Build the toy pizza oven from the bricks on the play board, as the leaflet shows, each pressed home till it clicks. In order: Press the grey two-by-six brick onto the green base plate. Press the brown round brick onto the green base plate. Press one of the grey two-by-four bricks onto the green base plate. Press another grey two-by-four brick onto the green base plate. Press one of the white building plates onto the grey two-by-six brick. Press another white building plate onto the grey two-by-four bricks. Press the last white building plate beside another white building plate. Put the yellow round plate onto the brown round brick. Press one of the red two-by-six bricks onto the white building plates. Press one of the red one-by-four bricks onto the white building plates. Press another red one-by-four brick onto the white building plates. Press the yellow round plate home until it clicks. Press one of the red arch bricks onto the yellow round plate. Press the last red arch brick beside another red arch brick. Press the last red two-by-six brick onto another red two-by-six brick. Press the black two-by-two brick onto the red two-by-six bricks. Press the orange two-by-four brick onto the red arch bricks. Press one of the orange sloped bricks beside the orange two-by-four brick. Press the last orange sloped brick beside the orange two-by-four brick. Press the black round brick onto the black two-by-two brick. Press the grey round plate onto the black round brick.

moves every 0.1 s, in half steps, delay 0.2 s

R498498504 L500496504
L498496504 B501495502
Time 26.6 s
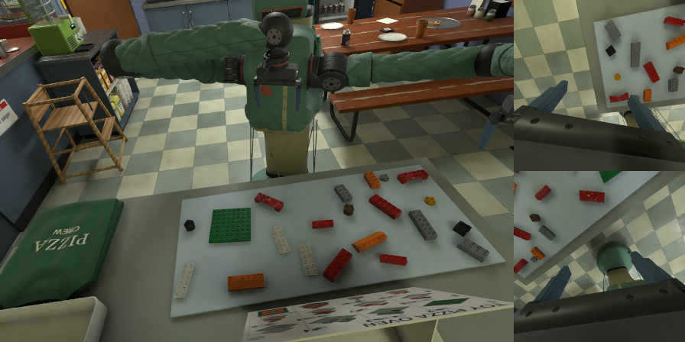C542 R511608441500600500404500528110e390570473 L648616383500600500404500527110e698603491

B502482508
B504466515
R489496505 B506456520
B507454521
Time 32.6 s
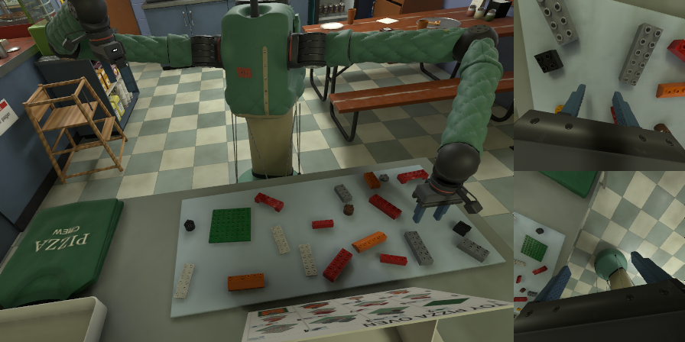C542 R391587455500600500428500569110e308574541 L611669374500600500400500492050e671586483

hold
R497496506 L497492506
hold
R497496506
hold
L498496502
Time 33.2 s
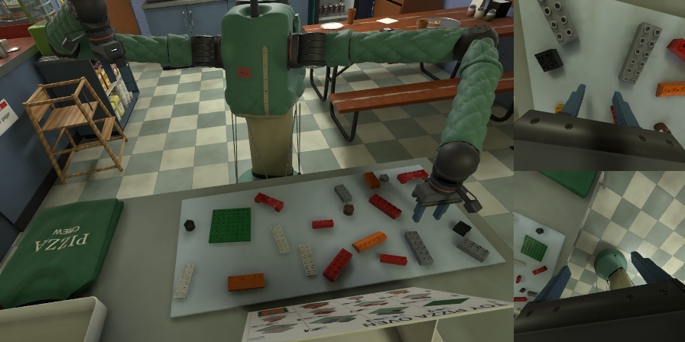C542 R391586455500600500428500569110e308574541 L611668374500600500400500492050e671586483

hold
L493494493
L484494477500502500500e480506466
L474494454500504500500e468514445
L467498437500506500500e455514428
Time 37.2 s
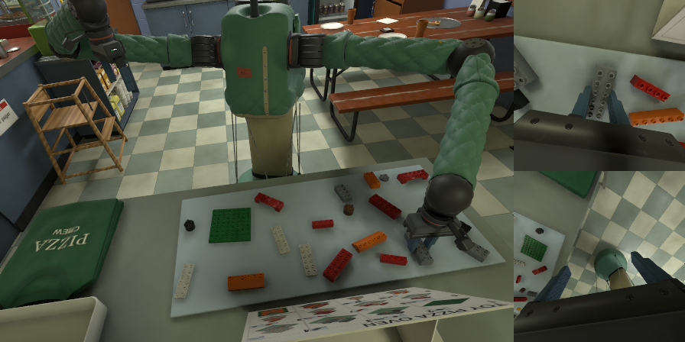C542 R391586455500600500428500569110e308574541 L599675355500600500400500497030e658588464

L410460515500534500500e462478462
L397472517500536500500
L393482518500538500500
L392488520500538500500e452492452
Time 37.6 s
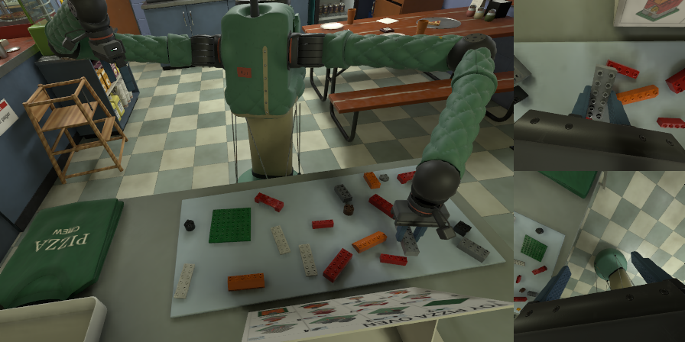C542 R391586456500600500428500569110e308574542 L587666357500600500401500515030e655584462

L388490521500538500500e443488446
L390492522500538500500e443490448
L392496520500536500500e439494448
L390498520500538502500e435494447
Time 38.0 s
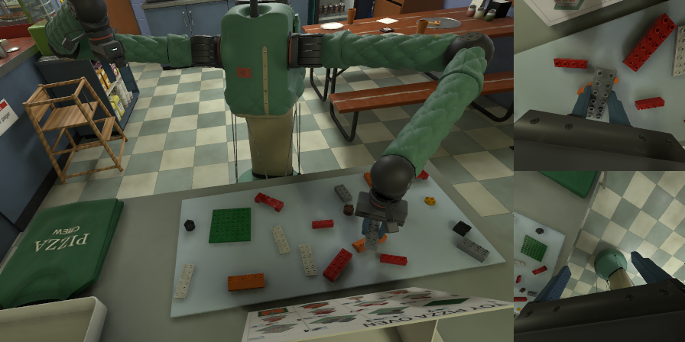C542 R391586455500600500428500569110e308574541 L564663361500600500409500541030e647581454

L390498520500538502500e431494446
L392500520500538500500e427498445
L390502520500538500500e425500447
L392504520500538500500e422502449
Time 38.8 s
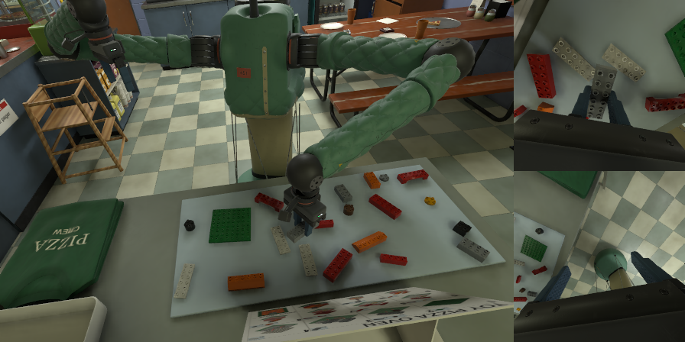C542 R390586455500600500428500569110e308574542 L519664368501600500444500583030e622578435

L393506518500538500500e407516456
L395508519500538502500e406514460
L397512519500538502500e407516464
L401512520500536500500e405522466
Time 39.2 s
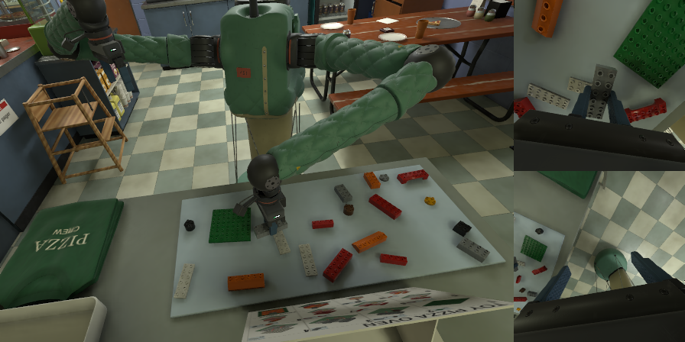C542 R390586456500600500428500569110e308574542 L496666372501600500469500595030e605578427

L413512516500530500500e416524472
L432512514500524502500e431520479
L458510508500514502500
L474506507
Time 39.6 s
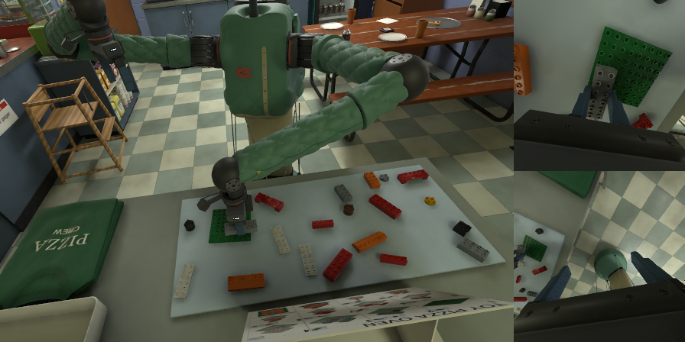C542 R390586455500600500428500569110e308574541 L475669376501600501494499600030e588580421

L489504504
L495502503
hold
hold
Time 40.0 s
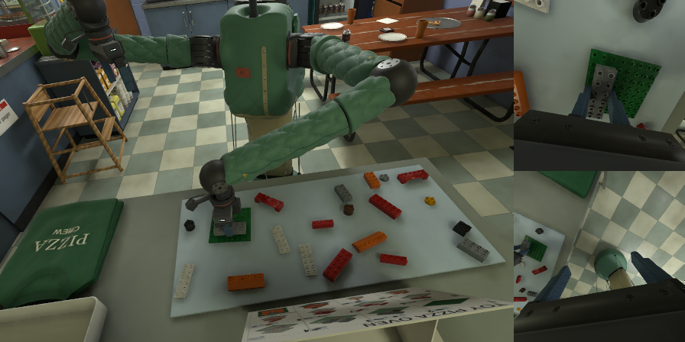C542 R390586456500600500428500569110e308574541 L468672377501600501500499600030e582582419

hold
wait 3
L504498501
L506498501
hold
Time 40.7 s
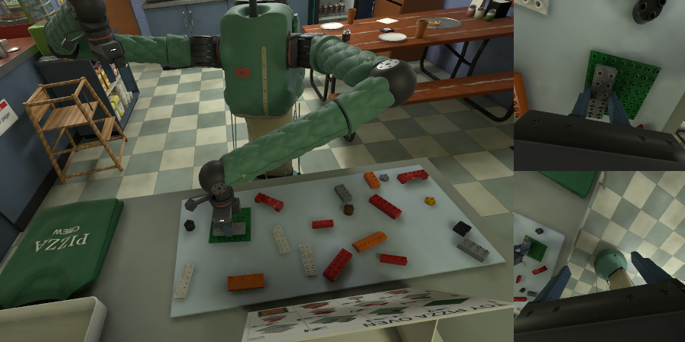C542 R390586456500600500428500569110e308574541 L468672377501600501500499600030e582582419

L504498501
hold
hold
L499500504498502500500
L497502507
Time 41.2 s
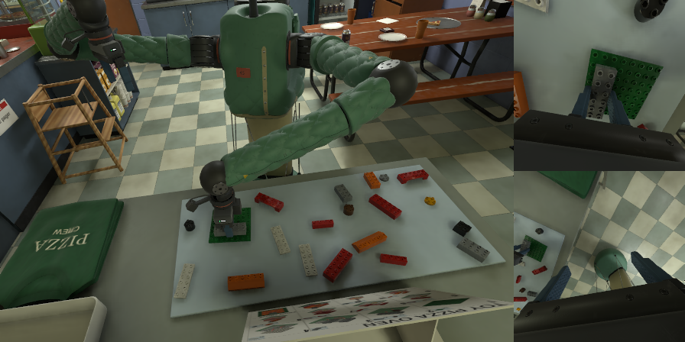C542 R390586456500600500428500569110e308574541 L468672377501600501500499600030e583582419

L497502507
L499502504
L502502500
L502504500
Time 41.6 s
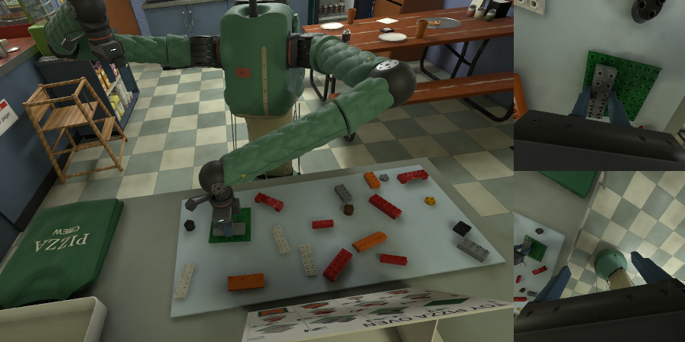C542 R390587456500600500428500569110e308574541 L467673378501600500501500600030e582582419

L502504500
L502504500
hold
hold
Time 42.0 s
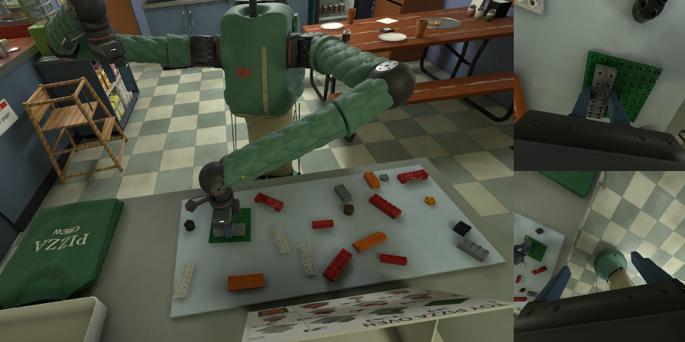C542 R390586456500600500428500569110e308574541 L467674377501600500501500600030e582583419

L502514502
L502524502
L502534500
L504540501
hold
L504532501
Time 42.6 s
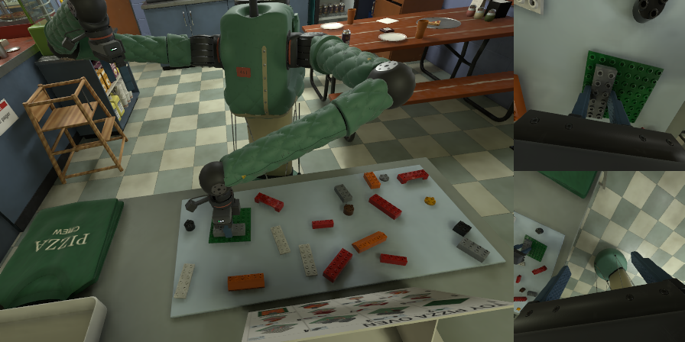C542 R390586456500600500428500569110e308574541 L467674377501600499501501600030e581584419

L504518503e490506498
L504502503
L502498502
hold
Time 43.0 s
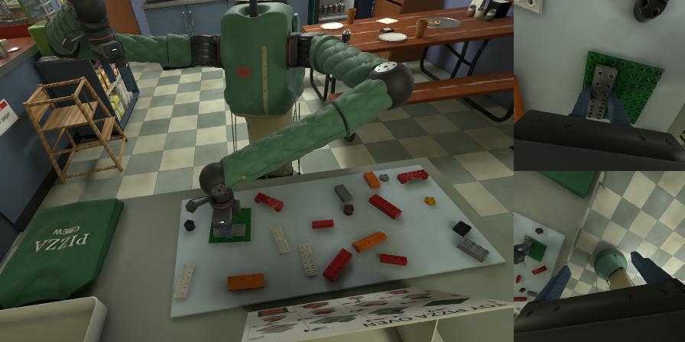C542 R390587456500600500428500569110e308574541 L467675377501600500501500600030e581584419

L504498503
hold
hold
hold
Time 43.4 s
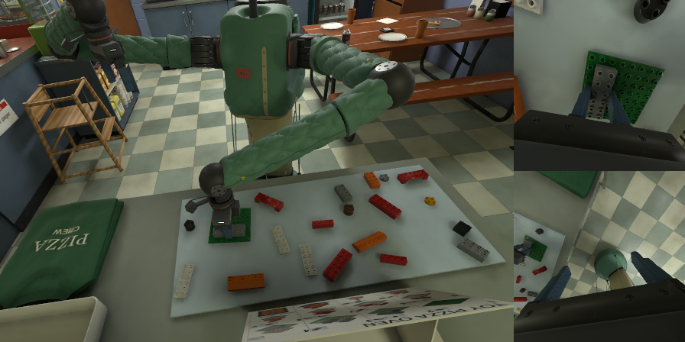C542 R390587455500600500428500569110e308574541 L467675377501600500501500600030e581583419

L504498503500500500511
hold
hold
hold
hold
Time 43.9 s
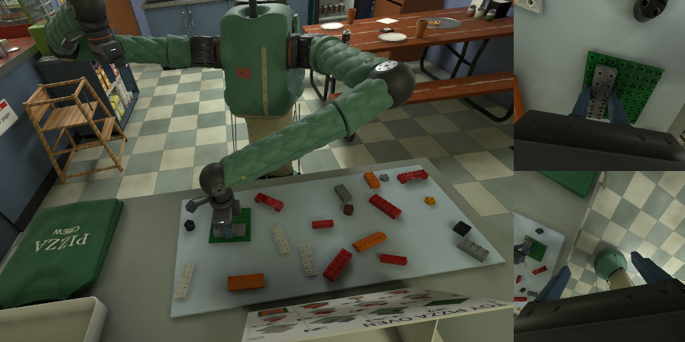C542 R390586456500600500428500569110e308574541 L467675377501600500501500600039e582583419

hold
L504480503500496500500
L510462502500492500500
L531454506500482502500
L559460511500474502500e544484513
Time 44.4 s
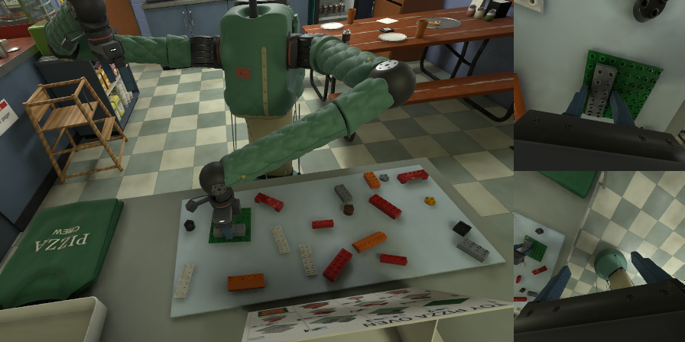C542 R390587455500600500428500569110e308574541 L468673377501600500499500600041e582582419

L583472512500466500500e562488518
L591484515500464500509e567494521
L593492516502464500500e571500524
L595492514502462500500e574498528
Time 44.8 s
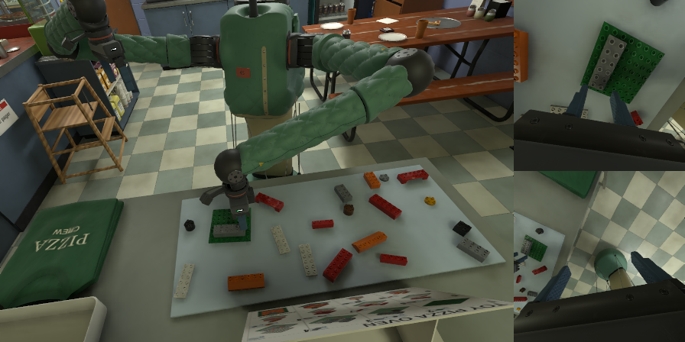C542 R390586456500600500428500569110e308573541 L480666379501600499479501598041e593577423

L597496514500462500500e572502530
L597498516500462500500e571506532
L595498516500462500500e571506534
L595500514500464500500e569508535
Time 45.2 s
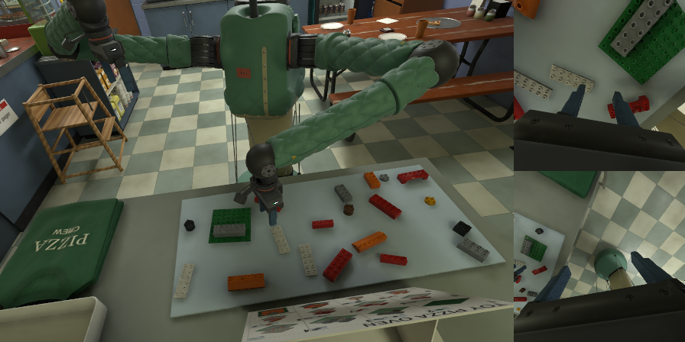C542 R390587456500600500428500569110e308574541 L497665382500600500457500590050e610576430

L593500514500464500500e566510537
L593502514500464500500e564512539
L595502516500462500500e565512543
L595502516502462500500e563512545
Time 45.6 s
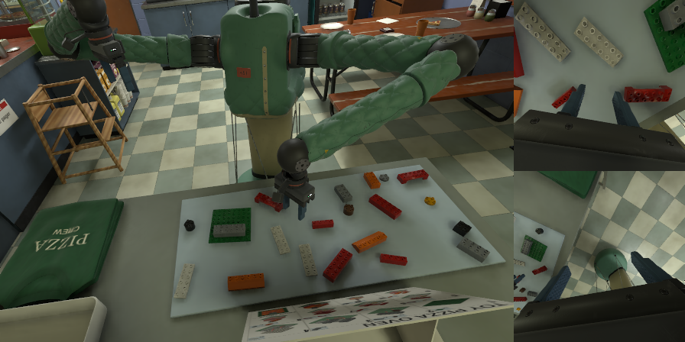C542 R390586456500600500428500569110e308574542 L519666385500600499431500573050e627576439

L597502516502462500500
L595504514500464500500
L595506514500464500500
L591506515500464500500e552516549
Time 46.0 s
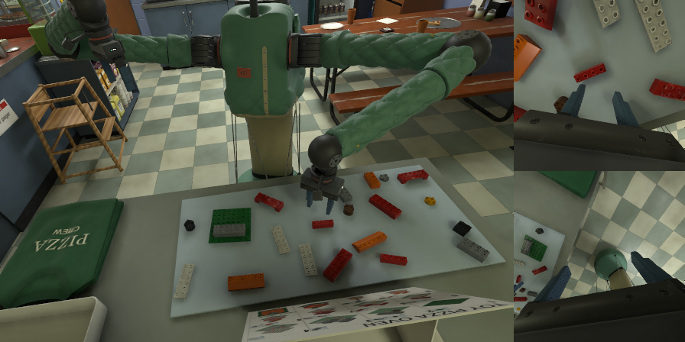C542 R390586456500600500428500569110e308574542 L539667388499600500414500551050e643578450

L581506513500468498500
L561504512500476498500
L541506508500482500500
L526506505500488500500
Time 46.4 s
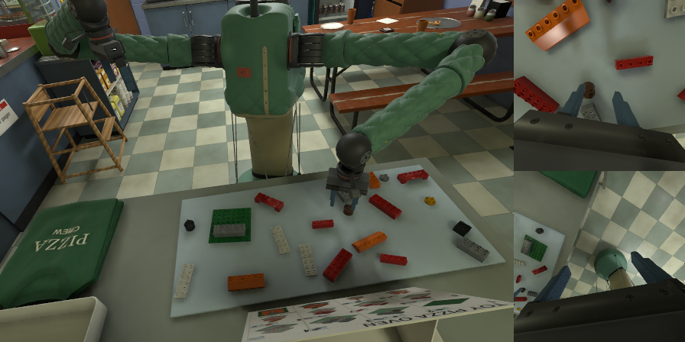C542 R391586456500600500428500569110e308574542 L557668390500600500405500530050e656582462

L511502504
L504500503
hold
L500498502
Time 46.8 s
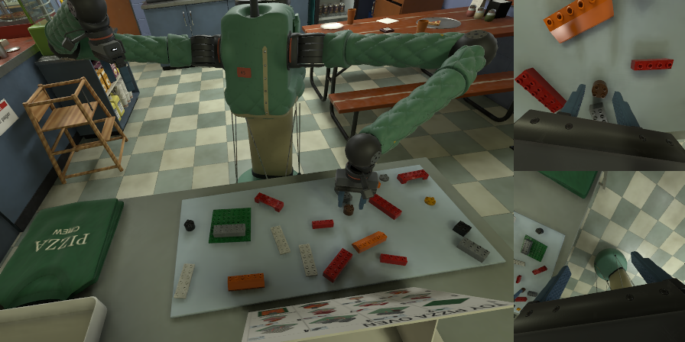C542 R390586455500600500428500569110e308574541 L562670391500600500403500523050e660584466

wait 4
L498496502
hold
L498498502
L500498502500498500500
hold
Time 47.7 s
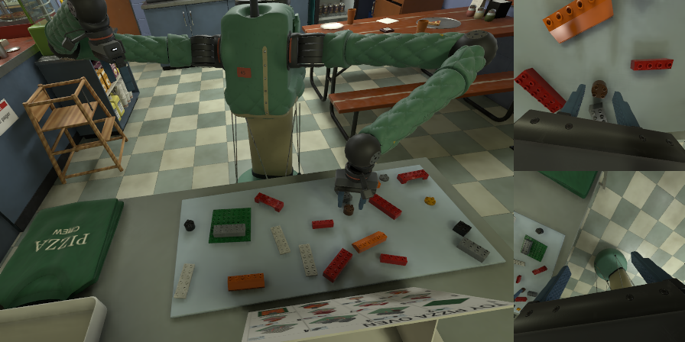C542 R390586455500600500428500569110e308574541 L561670391500600500403500523050e659584466

L500498502
L499506504
L499516506500498500500
L499522506
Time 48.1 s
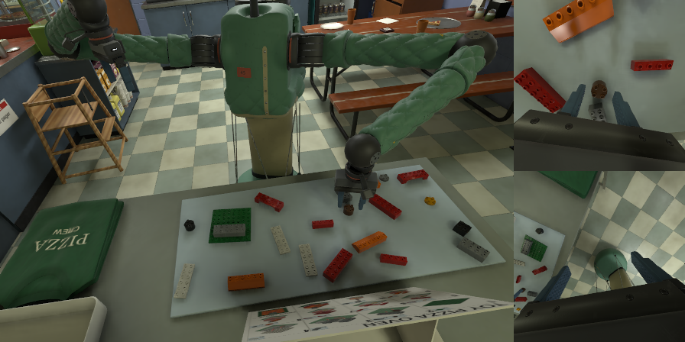C542 R390586455500600500428500569110e308574541 L561670391500600500402500522050e659585466

L499522506
L501516504e490500488
L502508502
L500502502
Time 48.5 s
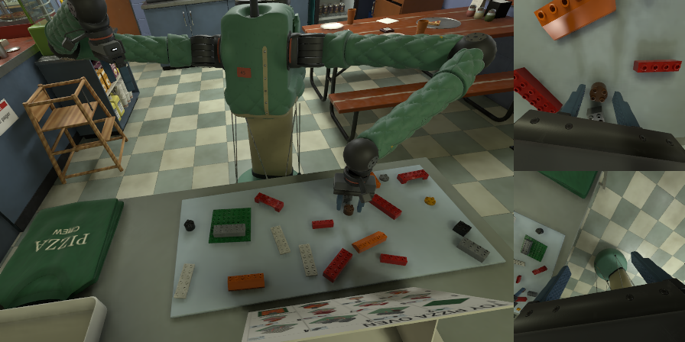C542 R390586455500600500428500569110e308574541 L561675392500600500402500521050e659586465

hold
hold
L500496502500500500460
L500496502500500500460
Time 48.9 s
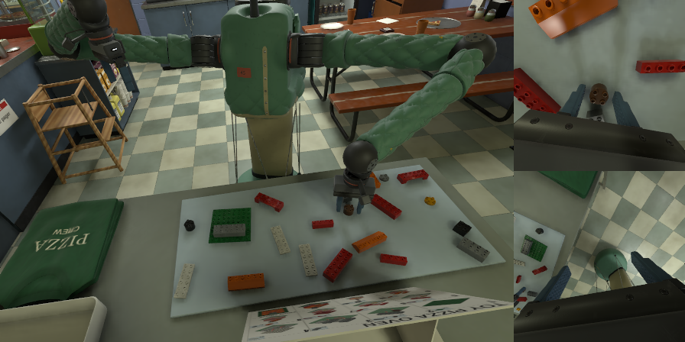C542 R390586455500600500428500569110e308574541 L561676392500600500402500521050e659586465

L500496502500500500460
L500498502500500500469
hold
hold
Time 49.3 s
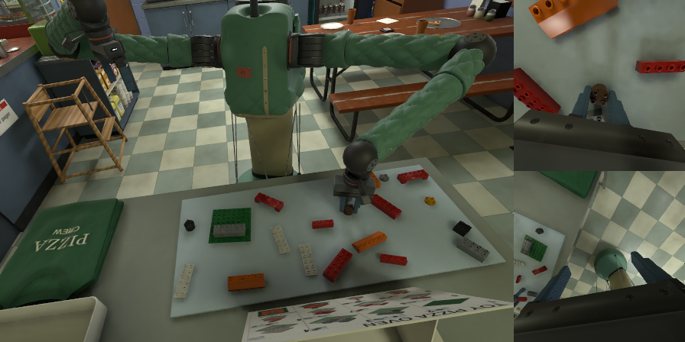C542 R390586455500600500428500569110e308574541 L561676392500600500402500521030e659586465

hold
L500496502
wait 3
L483488503
L463478503498498500500
L436472502498494500500
L416474502500492500500e438476439
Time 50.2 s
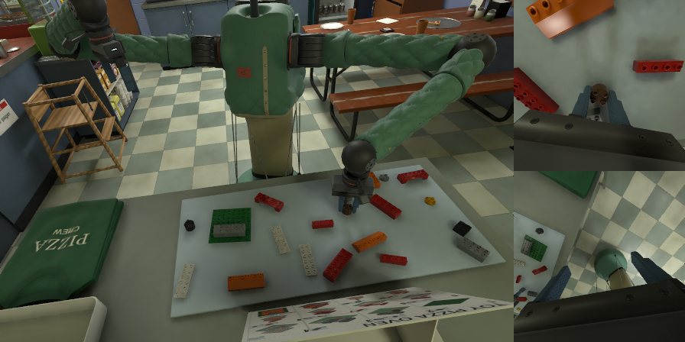C542 R391586456500600500428500569110e308574541 L559675392500600500402500521030e658586464

L400476503500492500500e426472431
L389478503500490500500e418474427
L387480505500488500500e414480429
L391482504500490502500e411484432
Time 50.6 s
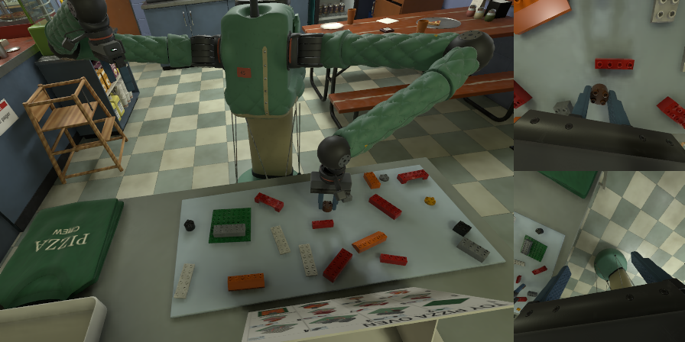C542 R390586455500600500428500569110e308574541 L541670392500600500401500515030e648581455

L389482505500490502500e408484436
L389484505500490500500e404484437
L391486504500490500500e399490440
L387486503500490502500e397490444
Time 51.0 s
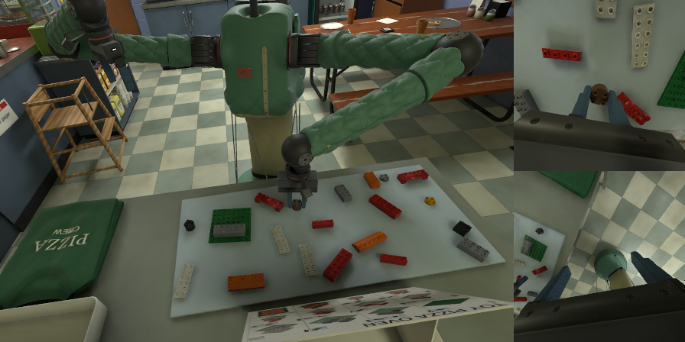C542 R390586455500600500428500569110e308574541 L520668393500600500400500509030e631576442

L389490503500490502500e394496447
L389490503e393498451
L389492503e391502455
L391496504e394506459
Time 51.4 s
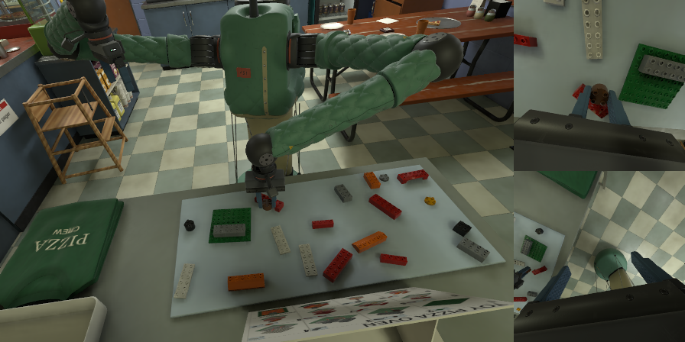C542 R390586455500600500428500569110e308574541 L494665393501600500400501501030e612572431

L408500503e406508468
L428502503
L455504504
L475506503
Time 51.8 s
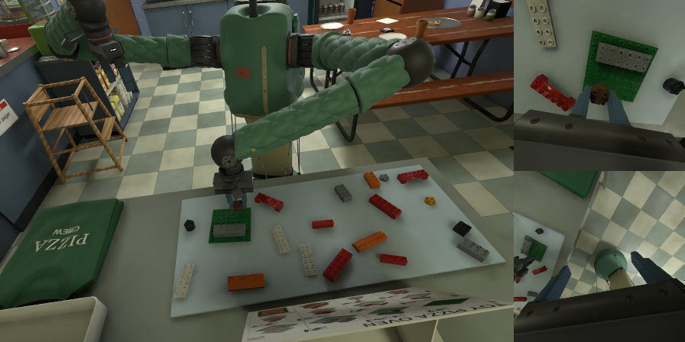C542 R390587455500600500428500569110e308574541 L473665393500600500400500501030e592571424

L489506502
L498502502500498500500
hold
hold
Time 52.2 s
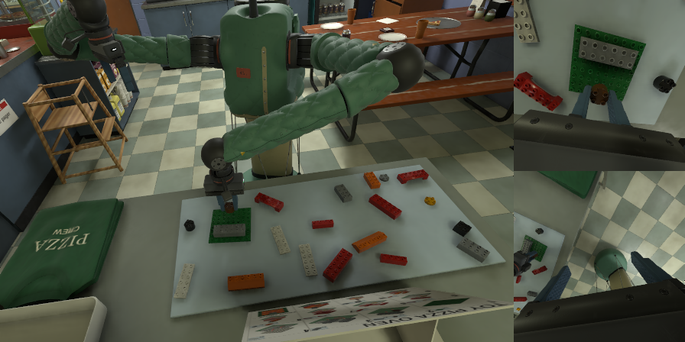C542 R390586456500600500428500569110e308574541 L467667394500600500400500501030e585573422

L502498500
hold
hold
hold
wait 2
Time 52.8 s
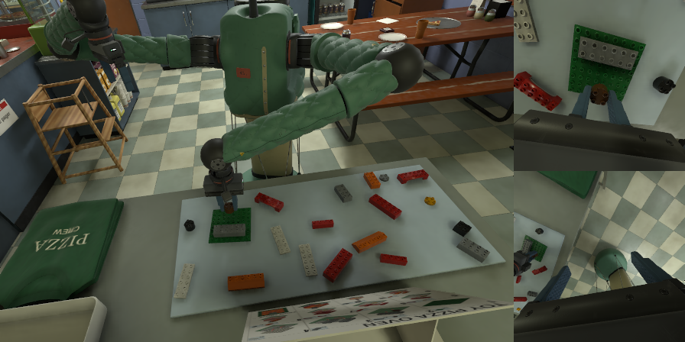C542 R390586456500600500428500569110e308574541 L467667393500600500400500500030e585573422

L506498503
hold
L504496501
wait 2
L502512502
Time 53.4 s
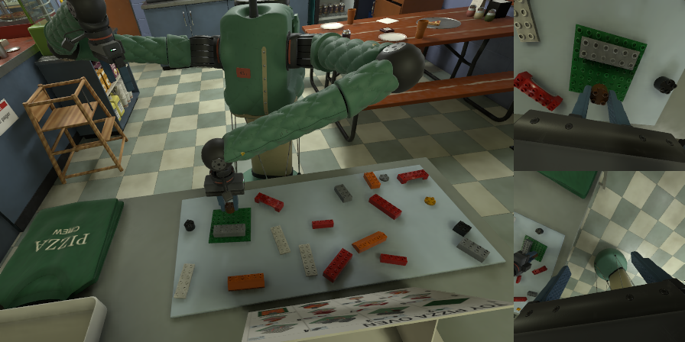C542 R390586456500600500428500569110e308574541 L468667394500600500400500500030e585573422

L502526500
L502528500
L502520500
L502514502
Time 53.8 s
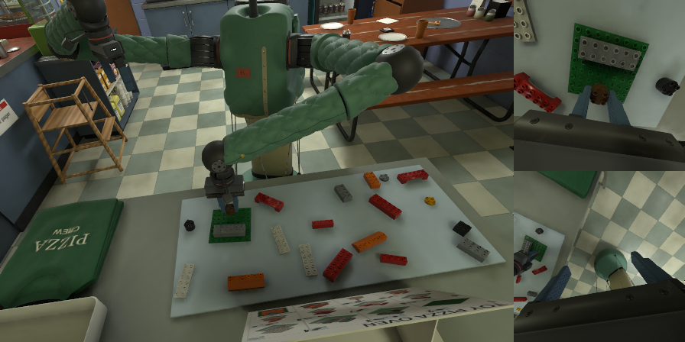C542 R390586456500600500428500569110e308574541 L467670393500600500400500500030e585575421

L502508502
L502504502
hold
L502500500
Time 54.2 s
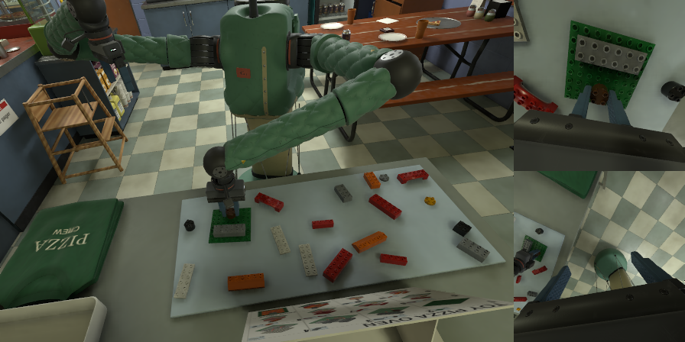C542 R390587456500600500428500569110e308574541 L467674393500600500400500500030e584577421

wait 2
L502508500e489508496
L502514500
L502516500
L502516500
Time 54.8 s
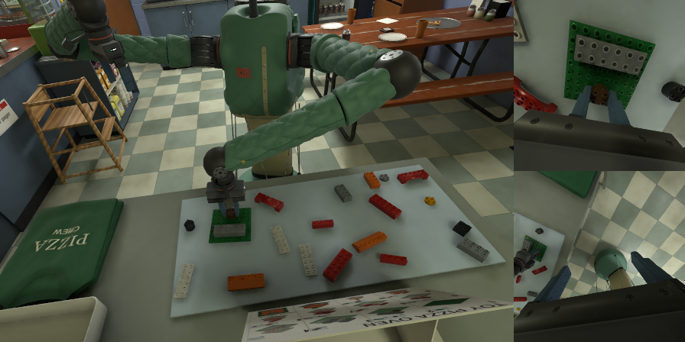C542 R390586456500600500428500569110e308574541 L467674393500600500400500500030e584577421

hold
hold
L502506500
L502498500
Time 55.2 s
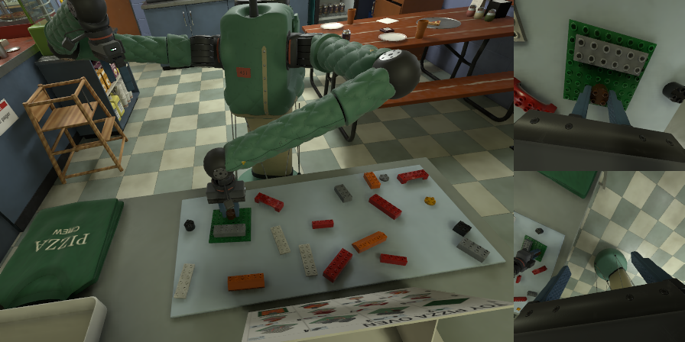C542 R390586456500600500428500569110e308574541 L467675393500600500400500500030e584577420

L502496500
hold
hold
hold
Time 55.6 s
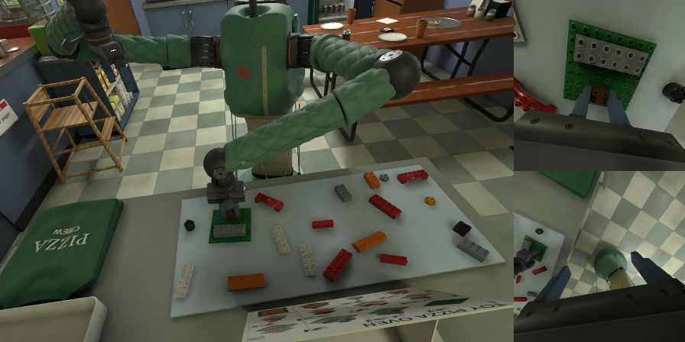C542 R390587455500600500428500569110e308574541 L467675393500600500400500500030e584577421

L504496503500500500511
hold
L502496502
hold
hold
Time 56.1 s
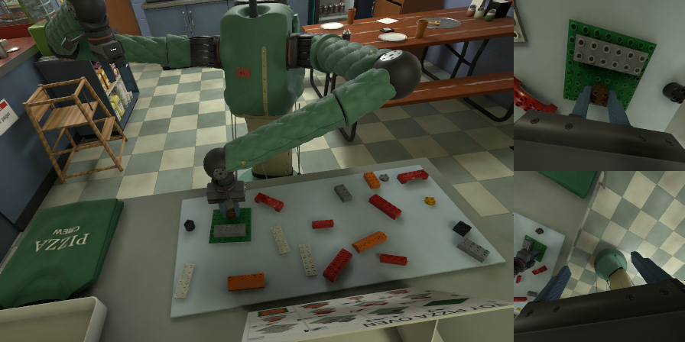C542 R390586456500600500428500569110e308574541 L468675393500600500400500500030e584577421

hold
hold
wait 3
L504478501
L512460502500498502500
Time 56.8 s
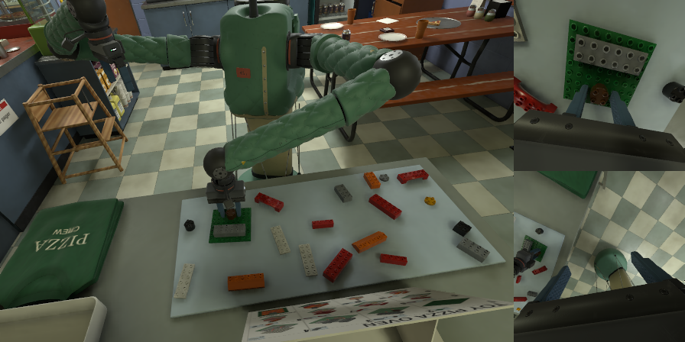C542 R390586456500600500428500569110e308574541 L467675393500600500400500500041e584577421

L537454507500494502500e530480512
L569464513500492500500e554482518
L593472516500490500500e575490524
L603484516500490500509e584500528
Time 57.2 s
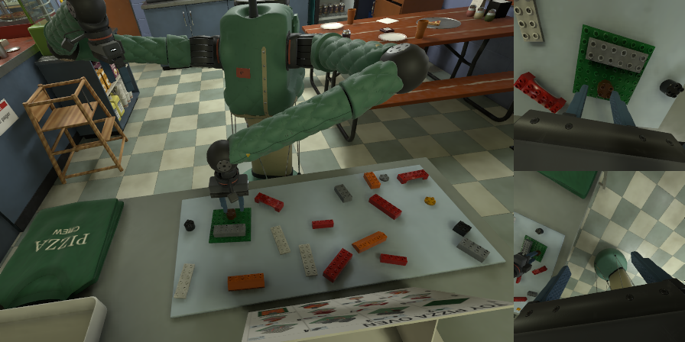C542 R390587455500600500428500569110e308574541 L472668394500600500400500497041e588574422

L607494516500490500500e585504533
L607496516500488500500e587508537
L605498516500488498500e584512538
L607498516500488498500e586512543
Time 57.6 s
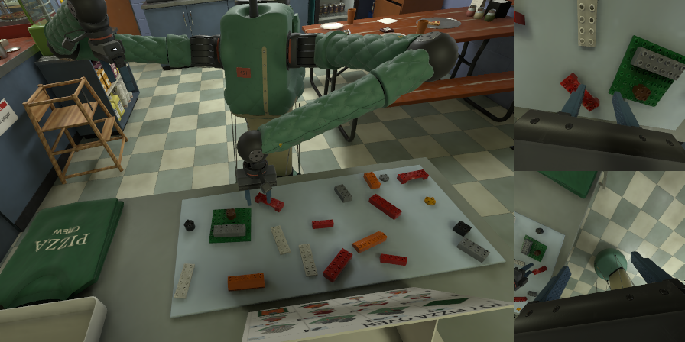C542 R390586456500600500428500569110e308574541 L493665397499600500401499490050e608571430

L607500516500488500500e585514547
L609502517500488500500e586516551
L609502517500490500500e581520554
L607502516500490500500e579520558
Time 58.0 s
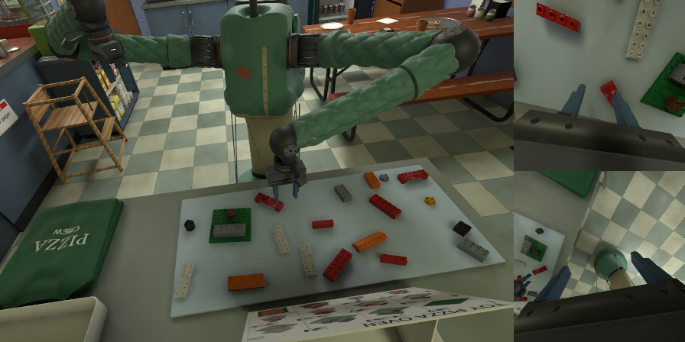C542 R390586456500600500428500569110e308574542 L515665400499600499402499481050e627573440

L607504516502492500500e578522562
L607504516
L607506516500498498500
L603506516
